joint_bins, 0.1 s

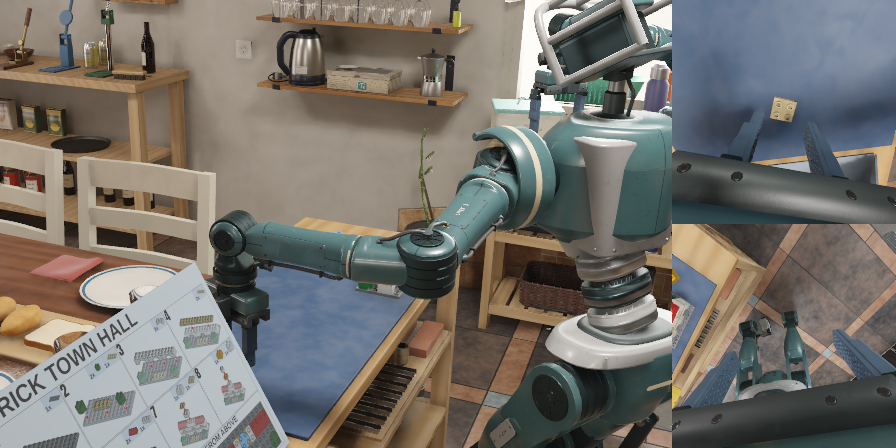R joints 131 43 -94 116 -52 98 -104, 323 -141 317, 0 0 -100, 0 -100 0, 110. L joints 105 128 -100 87 -99 92 -113, 93 697 63, -1 0 -100, -95 -32 0, 48. Torso joints 379. Base. Camera -1013 1104 722, 83 -44 -35, -46 -89 2

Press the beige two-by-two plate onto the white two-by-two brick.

128 128 128 128 128 128 128 255 129 128 125 128 128 126 128 111 128 128 128 128
